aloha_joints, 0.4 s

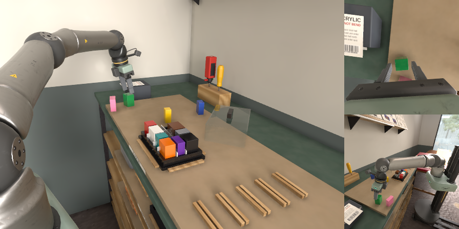R joints -60 73 -66 43 55 77 30, 619 460 97, 20 -3 -98, -13 -99 0, 54. Torso joints 514. Base. Camera 37 -386 401, 66 64 -39, 70 -71 1
[-1.054, 1.269, -1.156, 0.750, 0.962, 1.347, 0.526, 0.49, 0.514, 0.000, 0.000, 0.000]

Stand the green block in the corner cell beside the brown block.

[-1.067, 1.295, -1.136, 0.787, 0.964, 1.291, 0.512, 0.49, 0.514, 0.000, 0.000, 0.000]
